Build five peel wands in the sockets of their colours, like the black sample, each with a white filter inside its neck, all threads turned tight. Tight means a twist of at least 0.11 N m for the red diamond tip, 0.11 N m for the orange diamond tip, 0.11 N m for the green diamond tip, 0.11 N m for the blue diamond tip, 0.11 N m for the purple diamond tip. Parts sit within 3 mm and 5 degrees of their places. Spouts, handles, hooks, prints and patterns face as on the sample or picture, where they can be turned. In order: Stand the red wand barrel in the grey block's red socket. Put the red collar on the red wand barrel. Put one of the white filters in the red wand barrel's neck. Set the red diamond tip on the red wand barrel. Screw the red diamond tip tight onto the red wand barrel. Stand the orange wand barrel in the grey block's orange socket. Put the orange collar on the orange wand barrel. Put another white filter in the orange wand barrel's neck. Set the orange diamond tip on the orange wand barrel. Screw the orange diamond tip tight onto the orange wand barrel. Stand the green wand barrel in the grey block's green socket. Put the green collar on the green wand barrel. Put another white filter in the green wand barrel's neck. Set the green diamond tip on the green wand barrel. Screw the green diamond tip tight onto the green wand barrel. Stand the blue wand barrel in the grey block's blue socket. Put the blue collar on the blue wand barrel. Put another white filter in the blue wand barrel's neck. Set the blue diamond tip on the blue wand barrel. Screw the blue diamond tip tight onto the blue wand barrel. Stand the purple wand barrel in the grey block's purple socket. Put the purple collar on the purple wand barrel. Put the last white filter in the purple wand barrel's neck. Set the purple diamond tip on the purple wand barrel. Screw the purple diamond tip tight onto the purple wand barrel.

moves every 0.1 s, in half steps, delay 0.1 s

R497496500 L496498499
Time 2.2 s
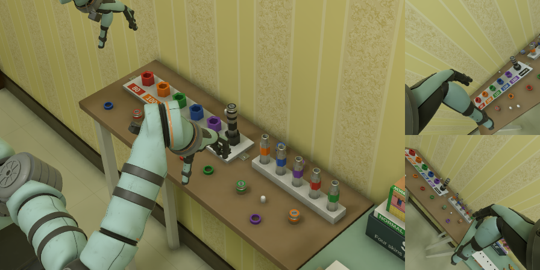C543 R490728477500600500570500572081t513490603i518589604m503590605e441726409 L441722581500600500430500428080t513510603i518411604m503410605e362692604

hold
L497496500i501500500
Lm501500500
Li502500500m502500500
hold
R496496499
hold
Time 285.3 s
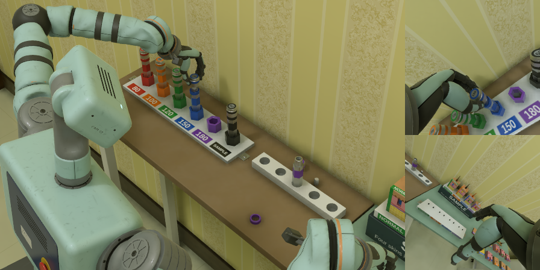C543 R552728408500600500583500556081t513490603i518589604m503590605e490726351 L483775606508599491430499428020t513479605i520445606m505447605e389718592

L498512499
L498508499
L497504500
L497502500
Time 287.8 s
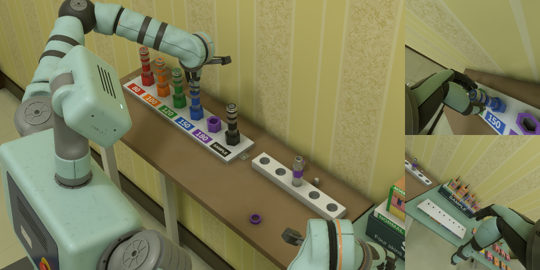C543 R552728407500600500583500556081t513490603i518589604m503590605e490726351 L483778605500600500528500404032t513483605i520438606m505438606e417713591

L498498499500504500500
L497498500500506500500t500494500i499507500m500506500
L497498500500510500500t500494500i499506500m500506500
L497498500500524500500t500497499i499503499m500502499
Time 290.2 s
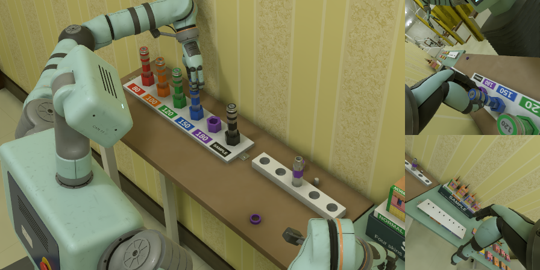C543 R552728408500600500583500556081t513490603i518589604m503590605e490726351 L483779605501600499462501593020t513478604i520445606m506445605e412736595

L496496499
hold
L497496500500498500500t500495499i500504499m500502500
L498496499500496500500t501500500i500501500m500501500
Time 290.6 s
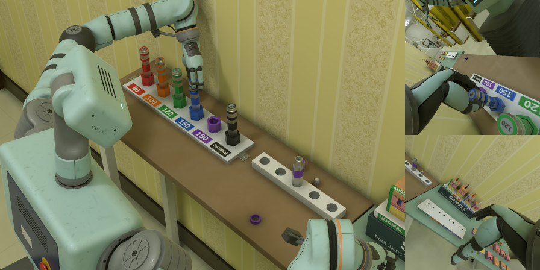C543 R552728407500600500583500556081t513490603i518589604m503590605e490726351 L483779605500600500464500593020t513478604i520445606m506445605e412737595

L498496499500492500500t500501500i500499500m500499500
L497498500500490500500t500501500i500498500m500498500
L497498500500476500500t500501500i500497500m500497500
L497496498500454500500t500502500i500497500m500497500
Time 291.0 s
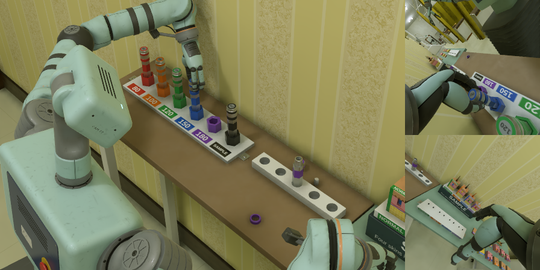C543 R552728408500600500583500556081t513490603i518589604m503590605e490726351 L483779605500600500457500590024t513480605i521443606m506443605e411736595

L497496498500434500500t500504500i499495500m500496500
L496498499500418500500t500503500
L497498500500408500500i500498500
L498496499501404498500
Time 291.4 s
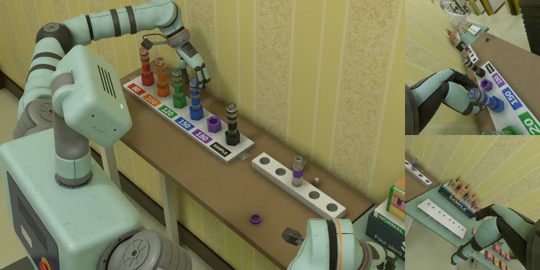C543 R552728408500600500583500556081t513490603i518589604m503590605e490726351 L482779605499600500417499555032t513483605i520438606m506439605e399734596

L498496499501404498500
L498496499501404498500
L500498497498404499500
L500498497498404499500
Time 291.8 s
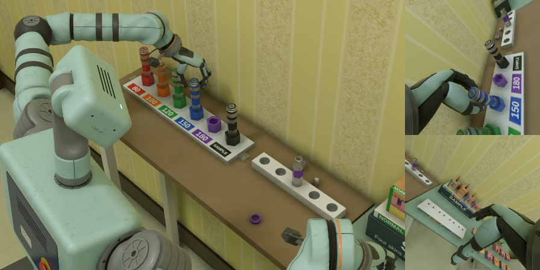C543 R552728407500600500583500556081t513490603i518589604m503590605e490726351 L482779605499600500401499486032t513483605i520438606m506438605e388727593

L500496500501404498500
L499496502503402500500
L499496502500402500500
L500496500500402500500
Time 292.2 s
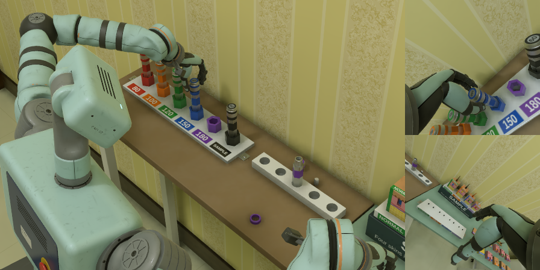C543 R552728408500600500583500556081t513490603i518589604m503590605e490726352 L482779605500600499435499424032t513483605i520438606m506438605e391725594

L498496499502404501500e582494505
L497498500503404502500
L497496500503414502500
L498494499502432501500
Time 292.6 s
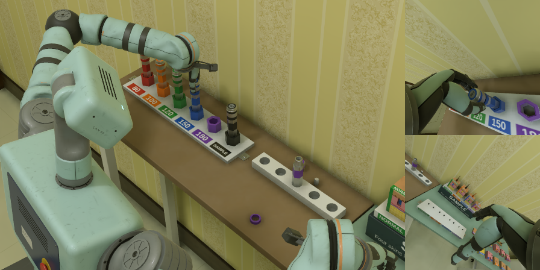C543 R552728408500600500583500556081t513490603i518589604m503590605e491726352 L483779605501600500501500400032t513483605i520438606m506438605e407724595

L497496500499458502500
L497498500499482502500
hold
hold
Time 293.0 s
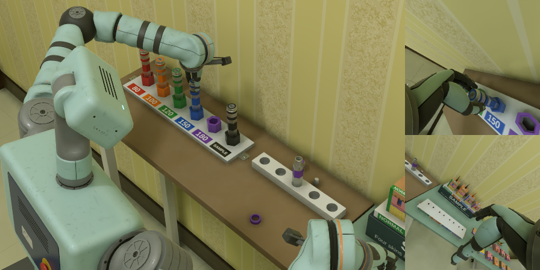C543 R552728407500600500583500556081t513490603i518589604m503590605e491726352 L483779605500600500527500404032t513483605i520438606m506438605e416722593

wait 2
L497498500500502500500t500496500i500505500m500503500
L497498500500506500500t500494500i500507500m500508500
L496496499500510500500t500494500i500507500m500505500
L496496499500514500500t500494500i500507500m500505500
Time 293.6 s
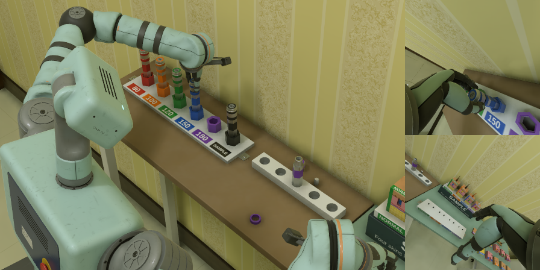C543 R552728407500600500583500556081t513490603i518589604m503590605e491726352 L483779605500600500525500403026t513481605i520442606m506441605e415722593

L498498499500530500500t500499499i499503499m500501499
L498498499500550500500t500495499i499504499m500503499
L497498500498572499500t500490497i499505498m500504498
L497498500498588499500t500488497i499506498m500505498
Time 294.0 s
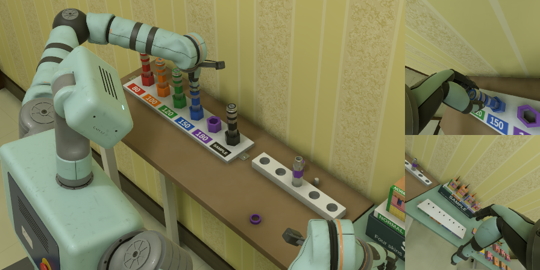C543 R552728407500600500583500556081t513490603i518589604m503590605e491726352 L483779605500600500502500400022t513479605i520445606m506444605e410724594

L496498499500594497500
L496496499500598497500t500488497i499507498e428496493
L497496500500598500500t500489497
L497498500500598500500
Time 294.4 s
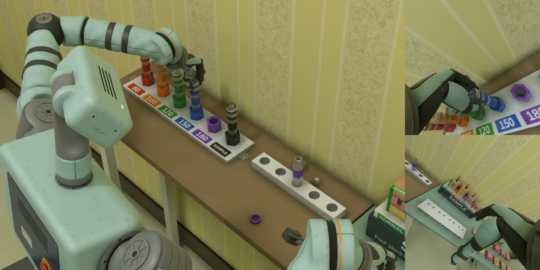C543 R552728407500600500583500556081t513490603i518589604m503590605e490726352 L483779605500600500438500422020t513478604i520445606m506445605e394726594

L497498500498598499500
L499496502497596498500
L499496502497596498500
L500496500498596499500
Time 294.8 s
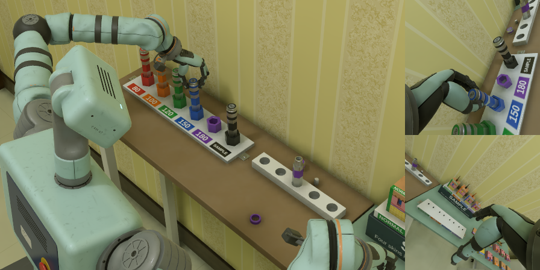C543 R552728407500600500583500556081t513490603i518589604m503590605e490726351 L482779605499600500403499475020t513478604i520445605m506445605e387726593

L498496499498598499500
L498496499498598499500
L498496499500598497500
L498496499501594498500
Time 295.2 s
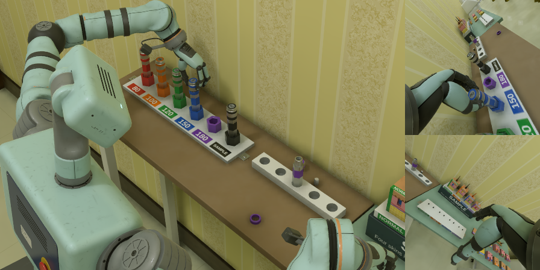C543 R552728408500600500583500556081t513490603i518589604m503590605e490726351 L482779605500600499416500554020t513478604i520445605m506445605e396733595

L498496499502578501500
L498496499502556501500
L498496499502530501500
hold
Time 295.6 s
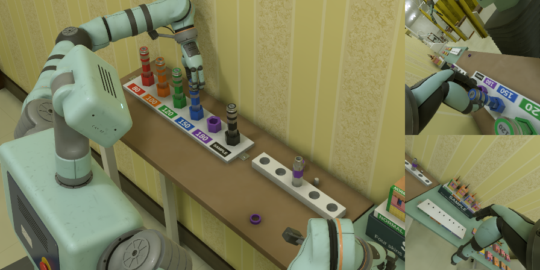C543 R552728408500600500583500556081t513490603i518589604m503590605e490726351 L483779605500600499459501591020t513478604i520445605m506445605e411738595

hold
hold
L498498499500498500500t500492498i499505499m500504499e504494501
L498498499500494500500t500497500i500502500m500501500
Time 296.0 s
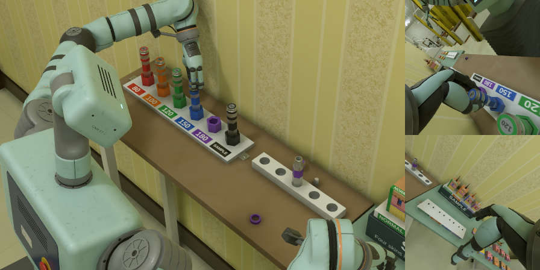C543 R552728407500600500583500556081t513490603i518589604m503590605e490726351 L483779605500600500463500593020t513478604i520445605m506445605e412738595

L498496499500490500500t500501500i500499500m500499500
L496496499500484500500t500501500i500499500m500499500
L496496499500466500500t500501500i500498500m500498500
L498498499500444500500t500502500i500497500m500497500
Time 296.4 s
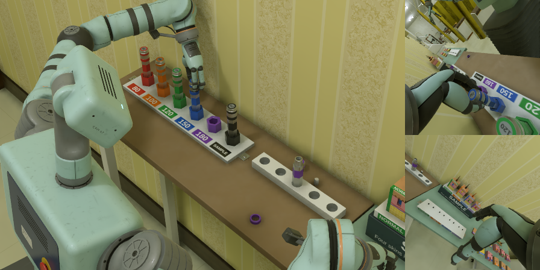C543 R552728407500600500583500556081t513490603i518589604m503590605e490726351 L483779605500600500456500590023t513480605i521444606m506444605e410737596

L497498500500424500500t500504500i500495500m500495500
L496496499500412500500i500496500m500497500
L497496498501406498500t500502500
L498498499501404498500i500498500
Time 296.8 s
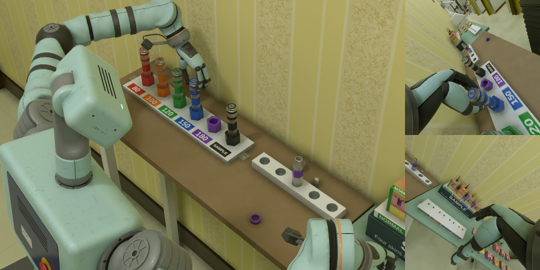C543 R552728408500600500583500556081t513490603i518589604m503590605e490726351 L482779605499600500417499555030t513482605i521440606m506439605e397734595

L498498499500404500500m500499500
L498496499498406499500
L500496497500406497500i499500500
L498496499501404498500
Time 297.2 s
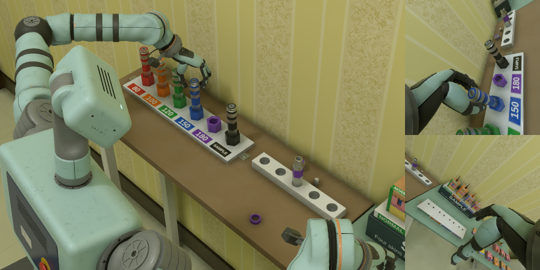C543 R552728407500600500583500556081t513490603i518589604m503590605e490726352 L482779605499600500401499486032t513483605i521438606m506439605e387726593

L500496500501404498500e532492504
L500496500501404498500
L499496502502404501500
L499496502502404501500
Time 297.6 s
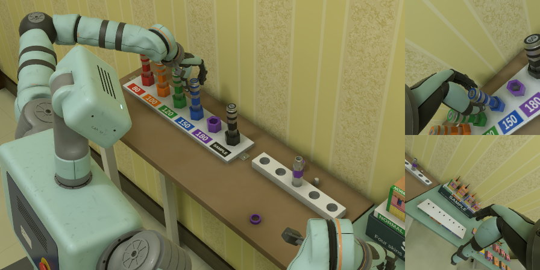C543 R552728408500600500583500556081t513490603i518589604m503590605e491726352 L482779605500600499428500431032t513483605i520438606m506438605e393725594

L499496502502404501500
L498498499500406503500
L498498499500424503500
L498496499502444501500
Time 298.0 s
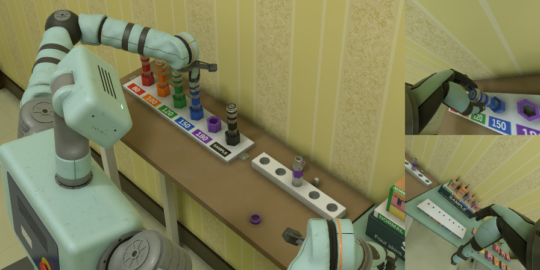C543 R552728408500600500583500556081t513490603i518589604m503590605e490726352 L483779605501600500500500400032t513483605i520438606m506438605e409724594

L497496500502470501500
hold
hold
hold
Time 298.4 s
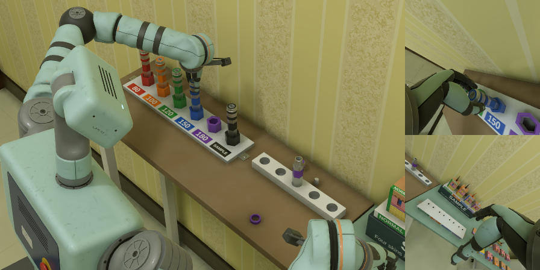C543 R552728407500600500583500556081t513490603i518589604m503590605e490726351 L483779605500600501526501403032t513483605i520438606m506438605e416722593

hold
L498498499500502500500t500494500i500507500m499506500
L498498499498504499500m499511500
L496498499498508499500i500507499m500505500
